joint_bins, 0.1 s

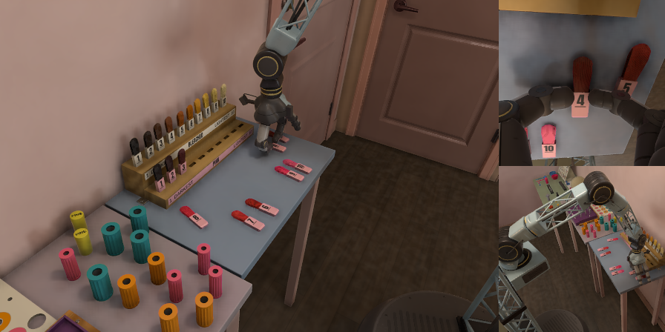R joints 28 65 7 92 -26 29 108, 672 -285 810, -9 -7 -99, -33 -94 9, 15, tips 0 -21 158, 30 115 165, 0 17 160, -30 115 165. Torso joints 677. Camera 582 703 1464, 13 -79 -60, -98 -19 5

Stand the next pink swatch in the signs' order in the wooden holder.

126 125 125 134 127 119 131 1 128 128 128 128 126 129 128 127 128 128 126 129 128
